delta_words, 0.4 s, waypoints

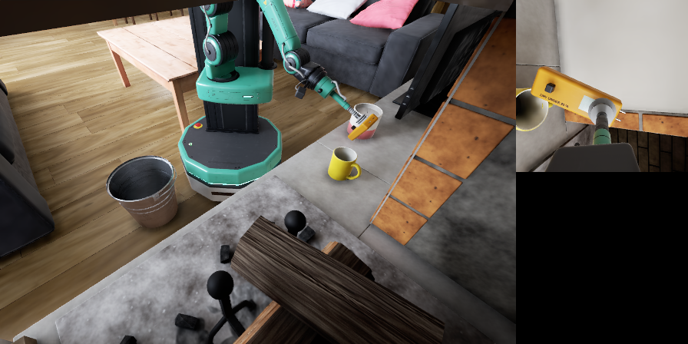R 315 385 597, 70 40 -59, 28 -92 -28, 0. Camera 1024, 1 71 71, 100 -2 0

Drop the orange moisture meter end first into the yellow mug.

R left 8 away 8 tipnear 18 ccw 5 tipleft 1
